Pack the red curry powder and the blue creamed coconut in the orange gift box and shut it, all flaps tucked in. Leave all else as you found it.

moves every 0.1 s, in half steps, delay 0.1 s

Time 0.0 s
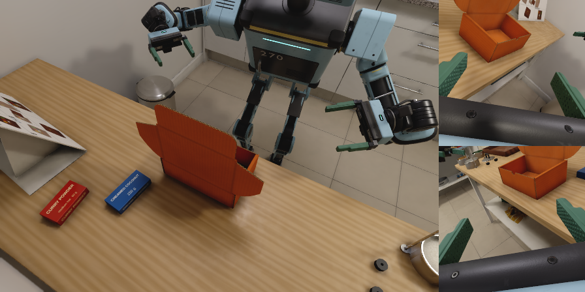C552 R470629448547519414412502453110e463651563 L581625368402521497492476597110e668670410

hold
L505494502
L516482505
L529470512
L540458515
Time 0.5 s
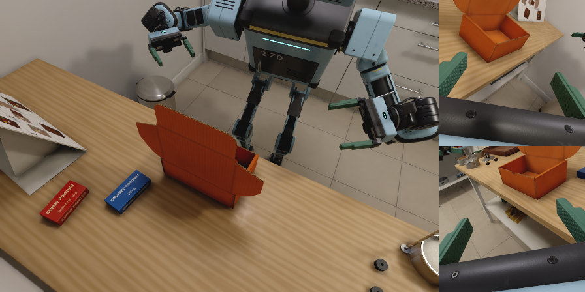C552 R470629448547519414412502453110e463651563 L583623368402521497492476597110e669669409

L548448517
L556440520
L557440522
L551446518
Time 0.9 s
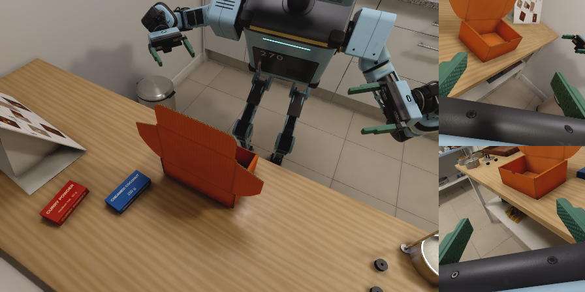C552 R470629448547519414412502453110e463651563 L595611372402521497492476597110e676663408

L542456514
L531468511
L517482507
hold
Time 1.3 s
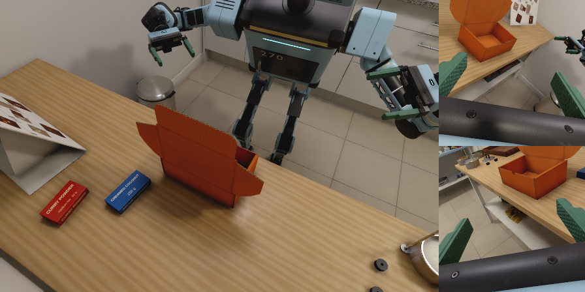C552 R470629448547519414412502453110e463651563 L603602375402521497492476597110e681657408

L500498500
Le494504497
hold
hold
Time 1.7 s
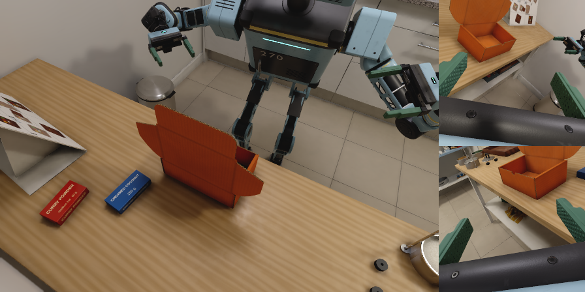C552 R470629448547519414412502453110e463651563 L603602376402521497492476597110e681657407

B504499501
B513496502
L498502496 B526492504
B539488506
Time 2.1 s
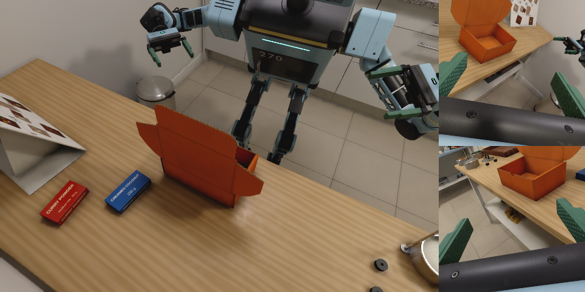C552 R469629445547519414412501453110e462651560 L602601373402521496492477597110e679657405

B548485508
B555483509
B558482510
B557483510
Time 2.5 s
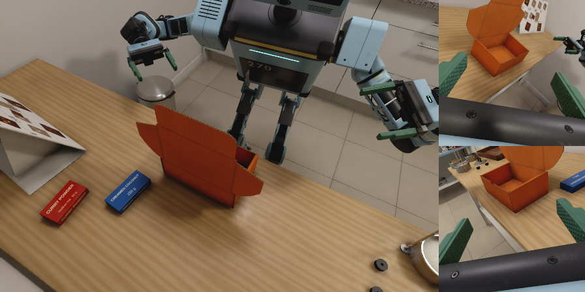C552 R455629424549519415413502450110e447651541 L590602355402521494489476597110e668657392

B553484509
B546486508
B538488507
B526492504
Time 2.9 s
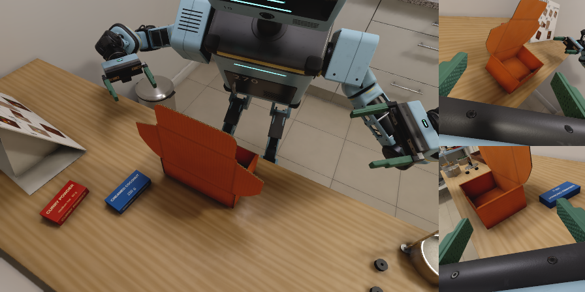C552 R442630402552519416415502448110e430651518 L579602337403521492486476596110e655657375

B513496502
hold
hold
hold
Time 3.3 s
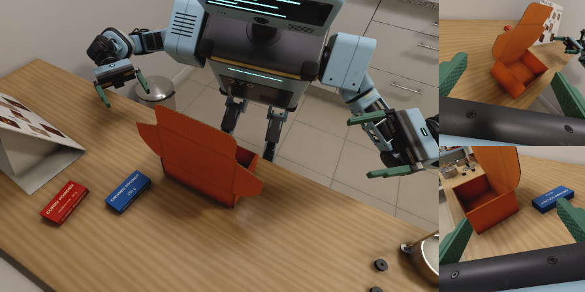C552 R440629397552519417415502447110e425651511 L577602333403521491486476596110e652657369

hold
hold
hold
R499500498
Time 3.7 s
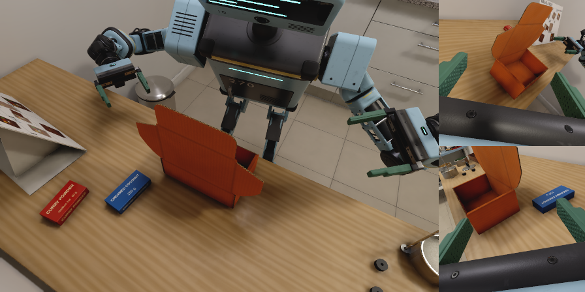C552 R440629397552519417415502447110e426651511 L577602333403521491486476596110e652657370

R498508488496498505500
R496516472490496510500
R495524457483494516500
R494530446478492519500
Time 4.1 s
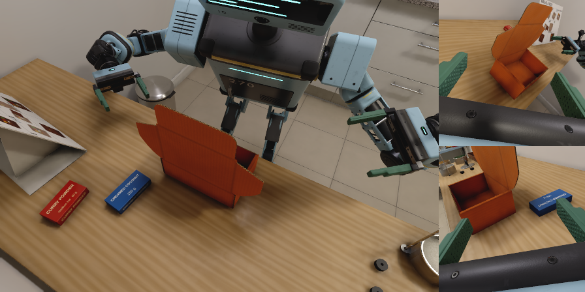C552 R439633391553516417417492445110e423652507 L577602333403521491486476596110e652657370

R497532440479488520500
R504528439483484523496
R511526444493480524500
R516522450502476524494
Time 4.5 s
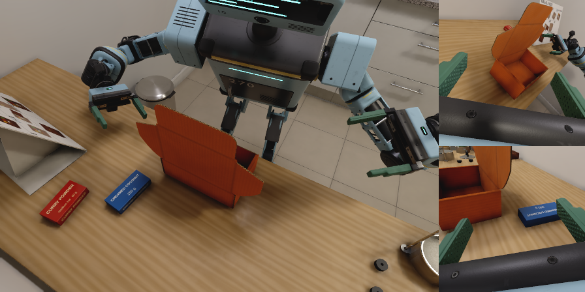C552 R439639380559515421425473439106e417653498 L577602333403521491486476596110e652657370

R518518458505474522500
R513514466505476522500
R506510474505476522500
R502506483504476520497e481480447
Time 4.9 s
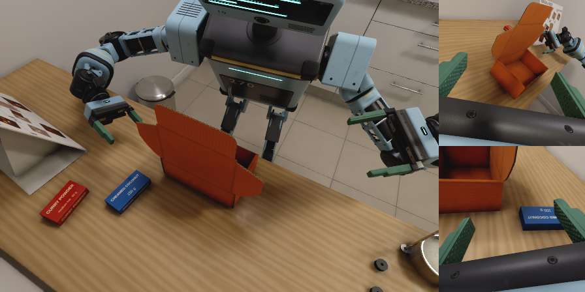C552 R443642371570528434444464425104e406641485 L577602333403521491486476596110e652657370

R501506486503474523500e491510441
R501506486503474523500e496520434
R499504482503474523500
R499502478503472523497
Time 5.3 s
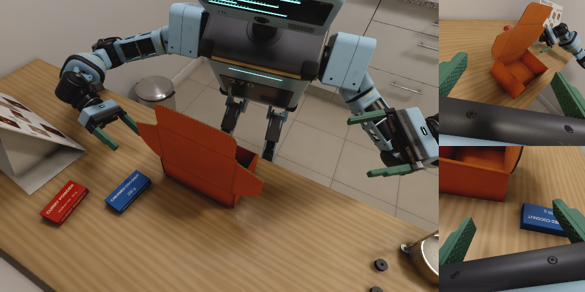C552 R443644367575542450467458415101e403640471 L577602333403521491486476596110e652657370

R500502475504472525500
R499502473506472524500
R499500473505472522500
R499500478505472522497
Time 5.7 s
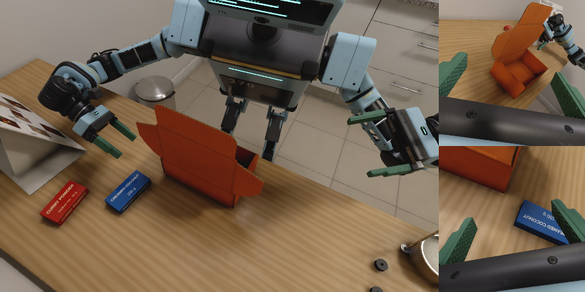C552 R443644362576558469495458409098e404643452 L577602333403521491486476596110e652657370

R500500479505472522500
R500500479503472523500
R501500477503472523500e514468433
R500498475505472522497e512452437
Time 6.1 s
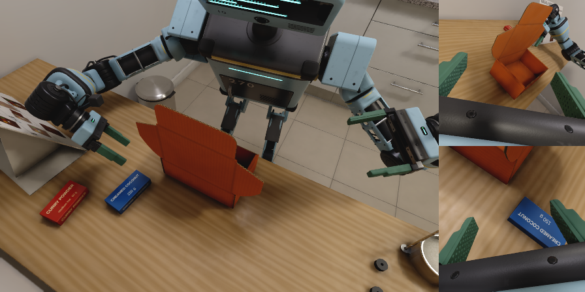C552 R443644357569571487522462410095e407640435 L577602333403521491486476596110e652657370

R499498473506472524500e512442441
R498498471505472522500e515442444
R497498470505472522500e522442443
R499498469505472522497e527442445
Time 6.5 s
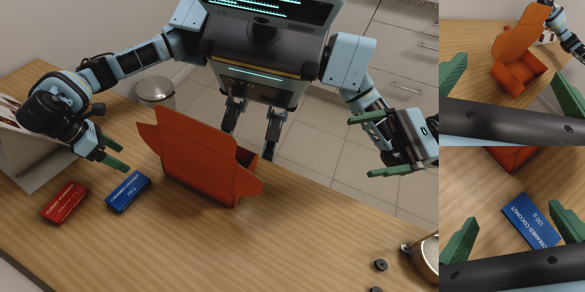C552 R443644351557582505547472416092e410628422 L577602333403521491486476596110e652657370

R499496469503472523500e531440447
R498496467503472523500e536440449
R496496468503472523500e541442449
R496496468505472522497e548444449
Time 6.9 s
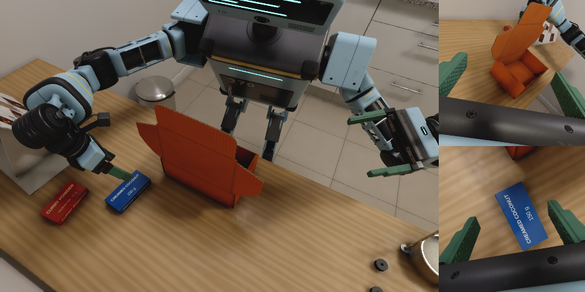C552 R442643344539590519568485428089e417615410 L577602333403521491486476596110e652657370

R497496470505474522500e551452455
R498496471504476520500e551462459
R499498480502484512500e535472477
R499498494500494504500e512488489
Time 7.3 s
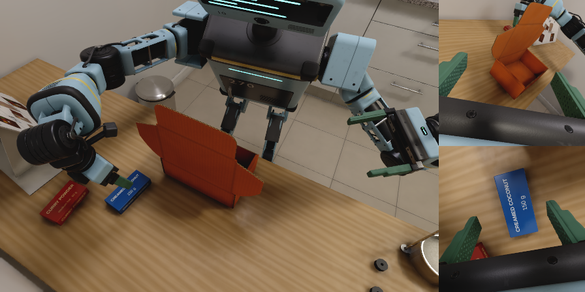C552 R442642338521594528582499442086e428604399 L577602333403521491486476596110e652657369

hold
hold
hold
hold
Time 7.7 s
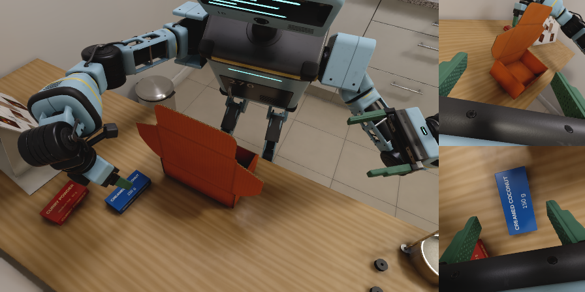C552 R442642337519594528582500443086e430603398 L577602333403521491486476596110e652657369

hold
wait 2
R504514498
R504530495e500500500
R503544494501498502500
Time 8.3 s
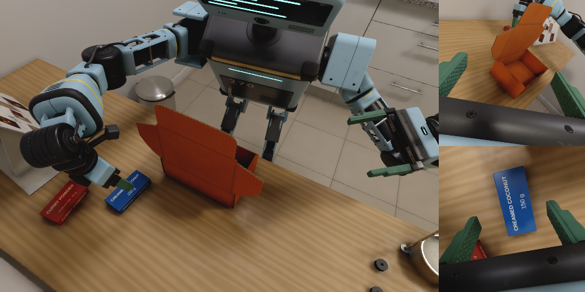C552 R442644337520594528582500443086e430604398 L577602333403521491486476596110e652657369

R505552493
R504556495500498500500
R504548500
R506546506
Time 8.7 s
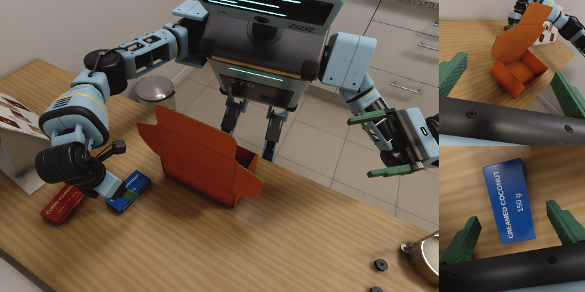C552 R443655336519594528583500444086e430607398 L577602333403521491486476596110e652657370

R507542510
R507536510
R505530509
R503518505
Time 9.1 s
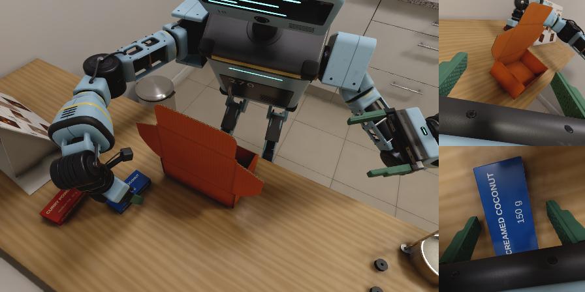C552 R444664338519594528583500445086e427612399 L577602333403521491486476596110e652657370

hold
hold
R500498500500500500460
R500500500500500500460
R500500500500500500460
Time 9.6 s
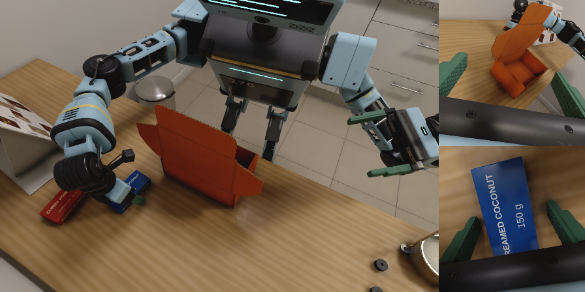C552 R445665338519594528583500445081e427613400 L577602333403521491486476596110e652657370

R500500500500500500460
R500500500500500500460
R500500500500500500490
R500500500500500500490
R500500500500500500490
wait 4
R500484500
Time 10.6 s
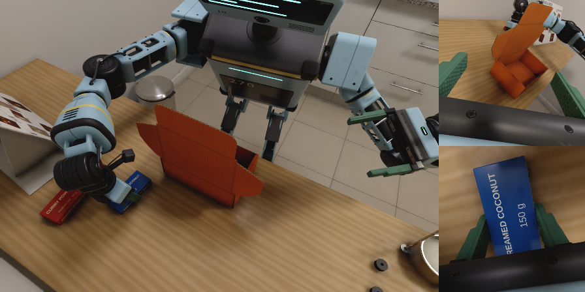C552 R445666338519594528583500445056e427613400 L577602333403521491486476596110e652657370

R500464500
R501442502
R498430505
R491432516500504500500e487460518
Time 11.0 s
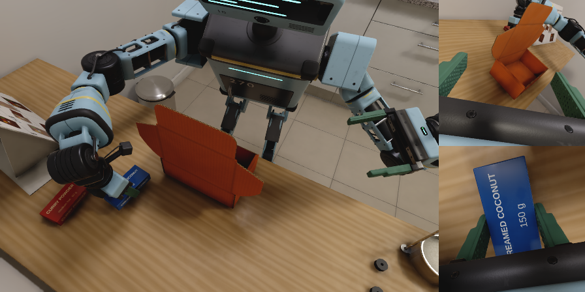C552 R445657338519594528583500444056e427610400 L577602333403521491486476596110e652657370

R483446532500512500500e471458534
R474466548500524500500e451472553
R469484560500534500500
R471496568499536498500
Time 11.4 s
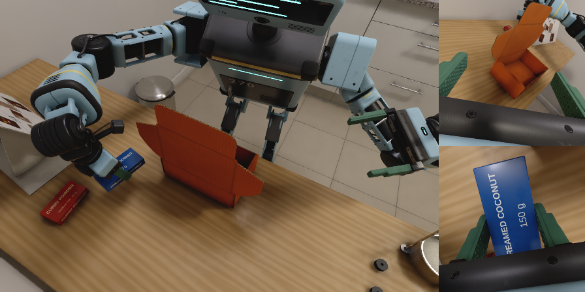C552 R440647347521594525575500434056e420602408 L577602333403521491486476596110e652657370

R477496571499536498500
R489498560500536500500
R499496548500536500500
R507494542502536499500
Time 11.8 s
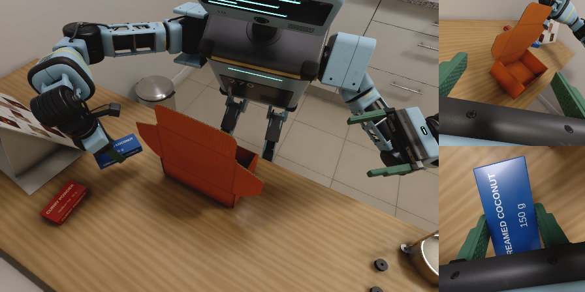C552 R436646361528595517554499416056e408603425 L577602333403521491486476596110e652657370

R508492541502536499500
R514490538500538500500e482494555
R518490538500538500500
R524490537499538498500
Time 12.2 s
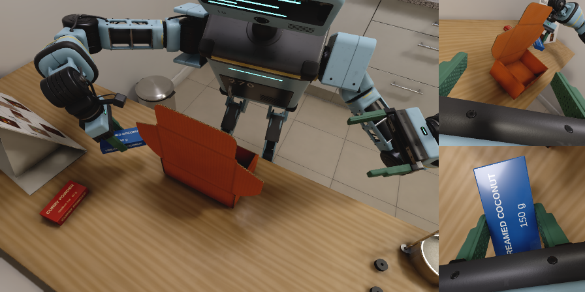C552 R439645369531595509527500404056e403603438 L577602333403521491486476596110e652657370

R527490533499538498500
R531488529500538500500
R533490523502538499500
R533490519502536499500
